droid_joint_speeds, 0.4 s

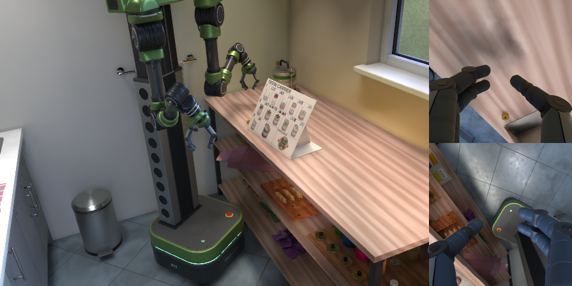R joints 31 -3 135 37 -108 135, 395 -337 1011, -1 -1 -100, -83 -56 1, 48, tips 0 -33 146, 12 32 146, -12 32 147. L joints 101 -8 122 41 -104 112, 87 551 918, 0 0 -100, 95 32 0, 27, tips 0 22 145, 12 -22 147, -12 -22 146. Torso joints 669. Base. Camera 1337 -1455 1762, -55 70 -45, 81 57 -9

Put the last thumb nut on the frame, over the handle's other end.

[0.00, 0.00, 0.00, 0.00, 0.00, 0.00, 0.61, 0.000, 0.000, 0.000, 0.000, 0.000, 0.000, 0.000, 0.000, 0.000, -0.28, -0.48, 0.10, -0.10, 0.47, -0.04, 0.79, 0.000, 0.000, 0.000, 0.000, 0.000, 0.000, 0.000, 0.000, 0.000, 0.000, 0.000, 0.000, 0.000]
